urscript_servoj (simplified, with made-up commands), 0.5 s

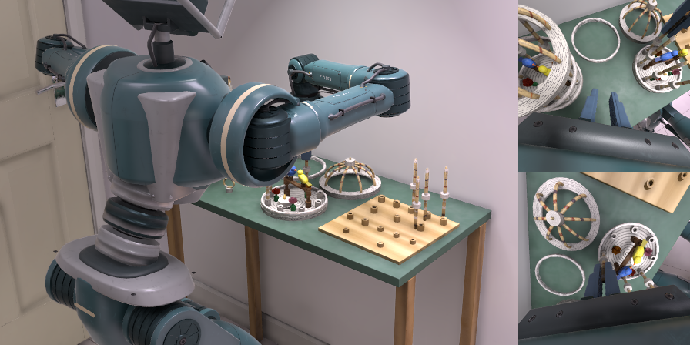R joints 92 11 -96 87 -88 85 -44, 449 15 109, 0 0 -100, -86 -50 0, 7. L joints 91 78 -105 138 64 -51 29, 383 210 110, 43 -34 -84, -62 -79 0, 21. Torso joints 244. Base. Camera -906 -1119 864, 66 63 -41, 68 -73 -4
right: servoj([1.5998, 0.1953, -1.6741, 1.5266, -1.5406, 1.4761, -0.7689])
right: rq_move(239)
left: servoj([1.5967, 1.3629, -1.8337, 2.4095, 1.1217, -0.8868, 0.5093])
left: rq_move(206)
set_torso([0.244])
set_base([0.000, 0.000, 0.0000])

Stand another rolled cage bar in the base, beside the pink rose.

right: servoj([1.6012, 0.1979, -1.6742, 1.5325, -1.5411, 1.4757, -0.7656])
right: rq_move(214)
left: servoj([1.5982, 1.3632, -1.8327, 2.4101, 1.1238, -0.8880, 0.5086])
